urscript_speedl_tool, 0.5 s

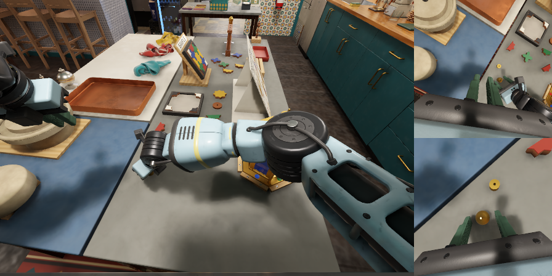R -204 522 337, -37 88 28, 60 0 80, 52. L -336 270 306, -7 90 42, 98 -1 20, 16. Base. Head 0 47. Camera 556, 0 73 68, 100 0 0

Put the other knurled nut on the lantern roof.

speedl(in_tool([-0.001, 0.000, 0.009, 0.00, 0.00, 0.00]), a=5) # right
rq_move(227) # right
speedl(in_tool([0.000, 0.000, 0.000, 0.00, 0.00, 0.00]), a=5) # left
rq_move(217) # left
set_base([0.000, 0.000, 0.000])
set_head([0.00, 0.00])
